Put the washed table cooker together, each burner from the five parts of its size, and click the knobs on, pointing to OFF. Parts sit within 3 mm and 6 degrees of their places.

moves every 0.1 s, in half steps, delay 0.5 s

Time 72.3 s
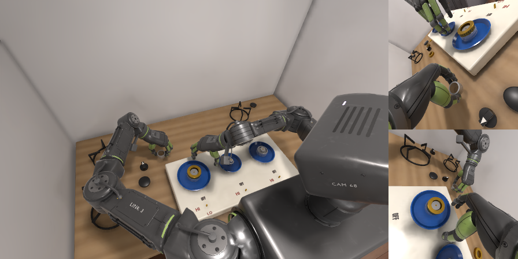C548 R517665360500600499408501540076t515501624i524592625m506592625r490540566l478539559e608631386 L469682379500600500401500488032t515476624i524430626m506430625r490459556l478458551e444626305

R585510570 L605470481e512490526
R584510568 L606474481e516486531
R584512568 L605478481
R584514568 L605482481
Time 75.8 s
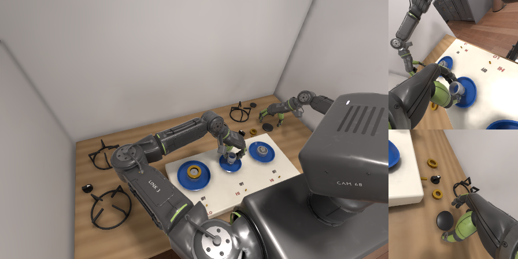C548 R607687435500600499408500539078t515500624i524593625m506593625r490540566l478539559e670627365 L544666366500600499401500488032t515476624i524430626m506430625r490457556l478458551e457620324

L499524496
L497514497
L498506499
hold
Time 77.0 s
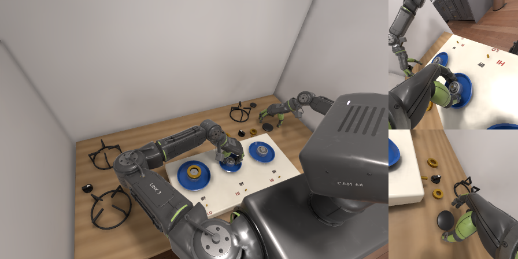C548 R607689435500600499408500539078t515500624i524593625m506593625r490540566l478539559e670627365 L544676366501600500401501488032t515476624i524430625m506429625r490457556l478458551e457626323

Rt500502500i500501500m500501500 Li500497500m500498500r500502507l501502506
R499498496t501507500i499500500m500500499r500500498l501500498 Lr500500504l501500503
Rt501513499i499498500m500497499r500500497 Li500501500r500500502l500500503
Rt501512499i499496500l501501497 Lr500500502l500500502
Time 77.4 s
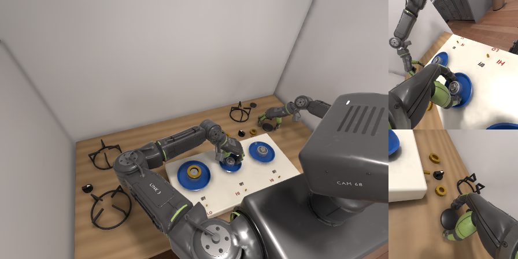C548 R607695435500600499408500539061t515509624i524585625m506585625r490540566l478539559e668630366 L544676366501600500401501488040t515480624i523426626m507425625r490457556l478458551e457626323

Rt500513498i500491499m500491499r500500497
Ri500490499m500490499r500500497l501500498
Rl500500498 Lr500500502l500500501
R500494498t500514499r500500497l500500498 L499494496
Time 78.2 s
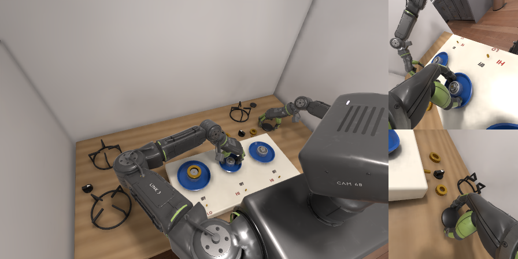C548 R607695435500600499408500539053t515513624i524581625m506582625r490540562l479540556e668630366 L544676366501600500401501488047t515484624i523422626m506422625r490459564l478460558e457626323

R442430448t501515498i499493499r499501498l500501498e510472498 L431446494500492500500
R430438439 L408452493500488500500
R423448434 L395462492500484500500
R420456431r500502499 L391472493500480500500
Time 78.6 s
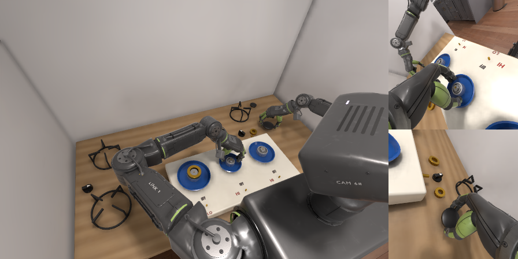C548 R607691435500600499408500539053t515512624i524580625m506581625r491540559l479540553e669629365 L544672366501600500401501488047t515484624i523422626m506422625r490459566l478460559e457623323

R417464429 L391478493498476500500e459488423
R417468429 L389480493498474500500e466482426
R417472429 L389484493500472502500
R417476427 L389488491500472502500
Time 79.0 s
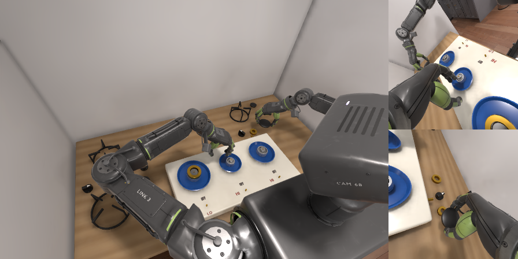C548 R596677425500600499408500539053t515513624i524581625m506581625r490542556l478542551e672623364 L531661365501600501402501482047t515484624i523422626m506422625r490460566l479461560e449618314

R415476428 L389490491500474500500
R415478426 L389492493500478500500
R415482428e430502543 L389492493498482500500
R415484428e418506542 L392492495499484502500
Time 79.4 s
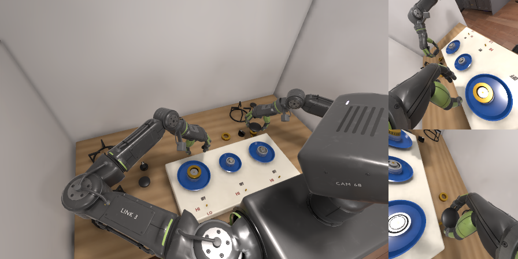C548 R576669409500600499408500539053t515513624i524581625m506581625r490543556l478542551e668622368 L504656365501600501407501463047t515484624i523422626m506422625r490460566l479461560e439615298

R417486427e413506539 L406494494500490502500
R416488425 L422496494500494502500
R417492427 L445500495500496500500
R417492429 L466498496
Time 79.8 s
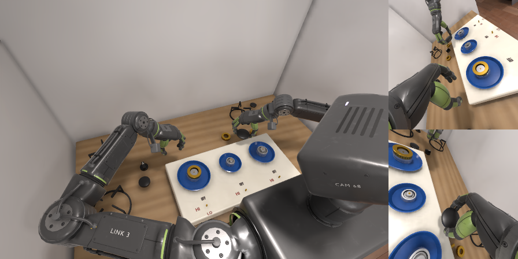C548 R560665395500600499408500539053t515513624i524581625m506581625r490543556l478542551e657625376 L483654364501600501414501448047t515484624i523422626m506422625r490460566l479461560e435615283

R417494427 L485498497
R419498427
R419502429
R422506430
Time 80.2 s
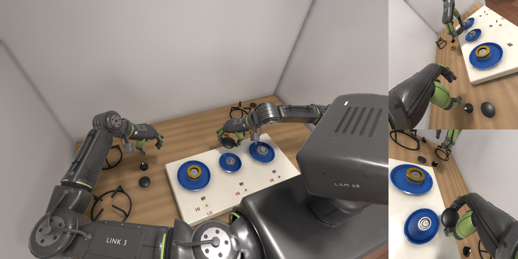C548 R539663378500600499408501539053t515513624i524581625m506581625r490543556l478542551e639626384 L460653363501600501419501441047t515484624i523422626m506422625r490460566l479461560e434614277

R432510438e405504481
R445514449e426504481 L504496499
R465516467
R483516481500500502500
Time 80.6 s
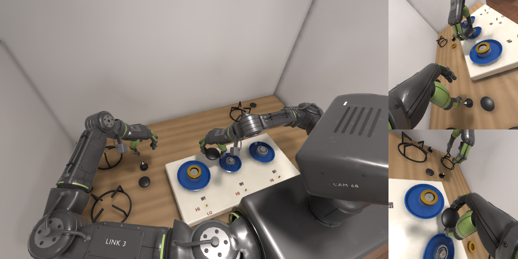C548 R522662364501600499408501539053t515513624i524581625m506581625r490543556l478542551e614628387 L457654362501600501420501441047t515484624i523422626m506422625r490460566l479461560e434615276

R496508493
R501502496
hold
R502498500
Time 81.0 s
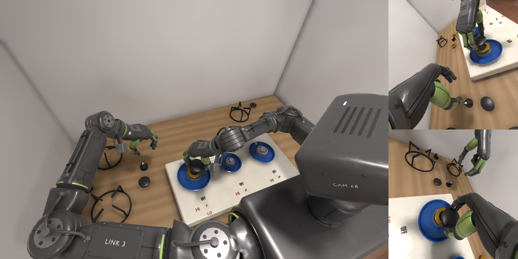C548 R506666350501600499408501539053t515513624i524581625m506581625r490543556l478542551e594629384 L457654362501600501419501441047t515484624i523422626m506422625r490460566l479461560e434614276

hold
hold
Rt502515498
hold
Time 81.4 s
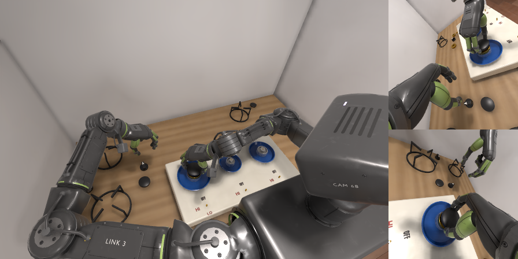C548 R504668349500600500408500539053t515513624i524581625m506581625r490543556l478542551e591631383 L457653363501600501419501441047t515484624i523422626m506422625r490460566l479461560e434614276

R504496499 L504498501
R506498501 L506496501
L506496501
R506496499
hold
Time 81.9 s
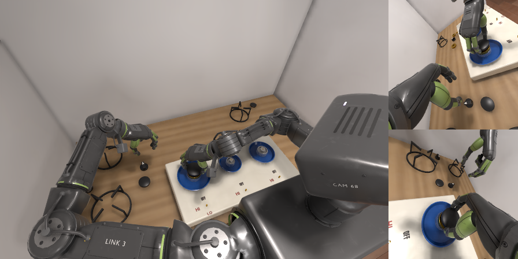C548 R504668349500600499408500539053t515513624i524581625m506581625r490543556l478542551e591631383 L457653362501600501419501441047t515484624i523422626m506422625r490460566l479461560e434614276

hold
R501500498502500500500
R501506498
R501508498
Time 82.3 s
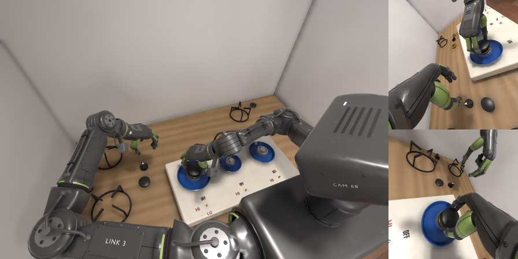C548 R504668349500600500408500539053t516513624i524581625m506581625r490543556l478542551e591631383 L457653363501600501420501441047t515484624i523422626m506422625r490460566l479461560e434614277

R502508500
R502508500
R504508499t500515498
R504504499
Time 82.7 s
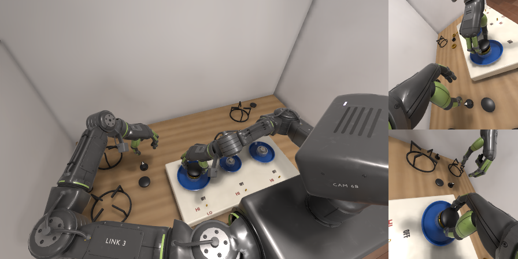C548 R505668349500600500408500539053t516513624i524581625m506581625r490543556l478542551e591631383 L457653363501600501419501441047t515484624i523422626m506422625r490460566l479461560e434614277

hold
hold
Le499486502
Le498476499
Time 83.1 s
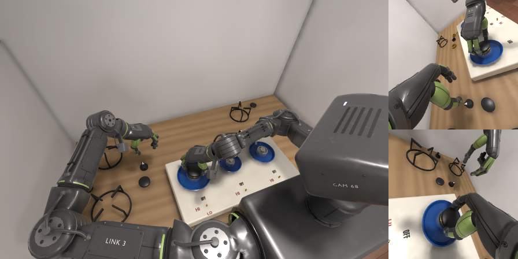C548 R504671349500600500408500539053t516513624i524581625m506581625r490543556l478542551e591633383 L457653363501600501419501441047t515484624i523422626m506422625r490460566l479461560e434614277

Re500500500 Le500472500
Le502468500
Le501470498
Le502470500
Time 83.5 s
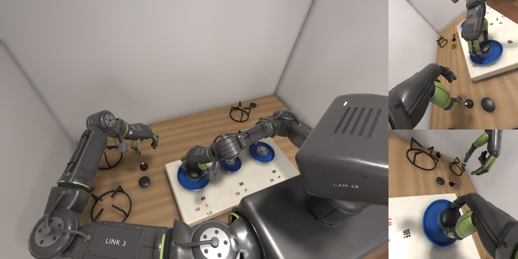C548 R505671349500600500408500539053t515513624i524581625m506581625r490543556l478542551e591633382 L457653363501600501419501441047t515484624i523422626m506422625r490460566l479461560e434614277

R501498498 Le502470501
L504498499e503472503
Le504468501
Le505468505
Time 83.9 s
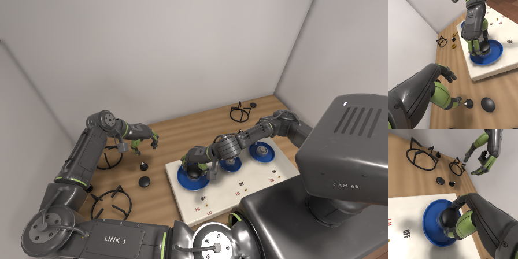C548 R504671349500600500408500539053t515513624i524581625m506581625r490543556l478542551e591633382 L457653363501600501419501441047t515484624i523422626m506422625r490460566l479461560e434608276

Le506468507
Le508464506
Rt499515498i500493499
hold
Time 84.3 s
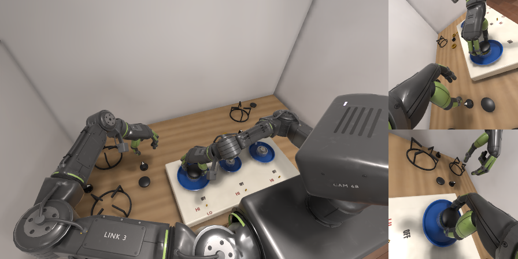C548 R504671349500600500408500539053t515513624i524581625m506581625r490543556l478542551e591633382 L457653363501600501419501441047t515484624i523422626m506422625r490460566l479461560e435602276

hold
Rt500513499i500494500 L490502486500506500500
Rt501506499i500498500m500497499 L479506472500514500500t500494500i500506500m500506500e494522485
Rt501500500i500501500m500501500 L473508463500526500500t500489500m500511500e493532487
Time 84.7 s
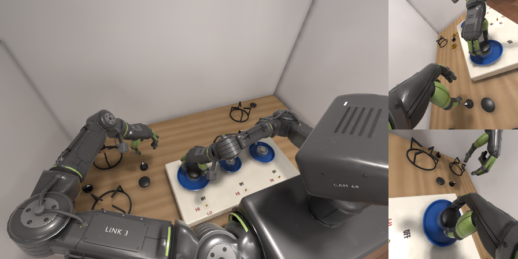C548 R504671349500600500408500539053t515513624i524581625m506581625r490543556l478542551e591633382 L457653363501600501420501441047t515484624i523422626m506422625r490460566l479461560e436595277

R502496500t501497500i500503500m500503500 L468510460500534500500t500494500i500506500m500505500e495528495
R504482499t500496500i500505500m500504500 L468512460498538500500t500496500i500506500m500505500
R507466504t500492500i499507500m500507500r500499502l500499501 L470512460499538502500t500501500i500502500m500501500
R517462521t500494500m500505500r500498506l500498505 L470512460500538502500t501495499i500503499m500504499r500500499l500500499
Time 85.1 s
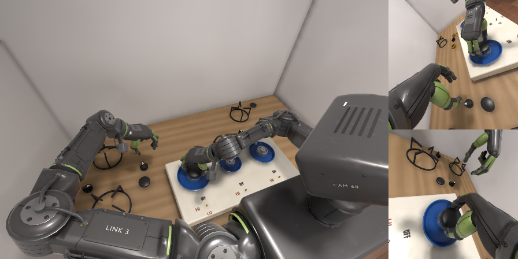C548 R504671349500600500408500539053t514513624i524581625m506582625r490543556l478542551e591633382 L457654362501600501418501442047t515484624i523422626m506422625r490460566l479461560e436594276

R528468541t501498500i499501500m500501500r500498504l500498504 L468512460500538500500t500497500i500502500m500502500r499500500l500499500
R543480562i500499500r500497504l500500504 L470514460498538500500t500496499i500504499m500503499r500500499l500500499
R553494578r500498504l501499504 L470514462498538500500t500492498i500506499m500504499r500500498l500500498
R558504587t500501500l501499504 L470516462500538500500t500501500i501500500m500499500r500499500l500501500
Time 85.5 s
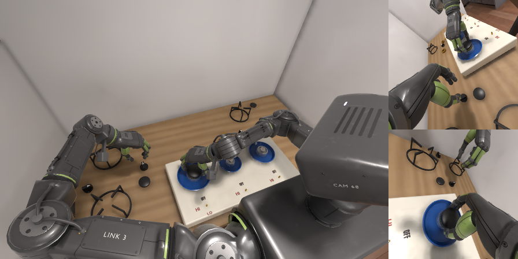C548 R504671349500600500408500539057t515511624i525583625m506584625r490543556l478542551e591632383 L450656355501600501409501459032t515476624i523429626m506430626r490460566l479461560e435600275

R558510587e586492508 L470516462500538502500i500498501r500500501l500500501
R557516585r500500502l500500502e579494502 L470518460499538502500
R557518585 L470520460498538500500t500502501
R557524585r500501501 L471524464500534500500e501502512
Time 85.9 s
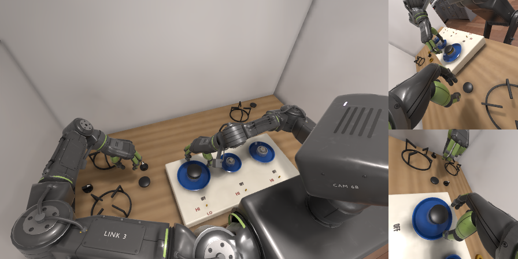C548 R510664357500600500408500539067t515505624i524588625m506588625r490541561l478540555e599629386 L442660346501600501401501490025t515473624i523433625m506433625r490460566l479461559e435602275

R555526586500502500500r500501501 L474526467500530502500
R555528584 L481524474499518502500
R557532583 L490524482498508500500
R554536580500500500500 L496514491
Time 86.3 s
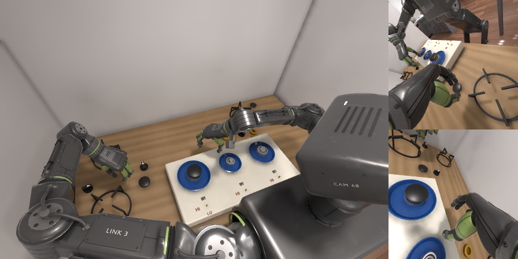C548 R522666376500600500408500539066t515506624i524587625m506588625r490539564l479539559e618628387 L435664338500600500402500518026t515473624i524433626m506433625r490460566l479461559e435604277

R551540576 L499506496
R544540566 L502500500
R534540549
R521532530
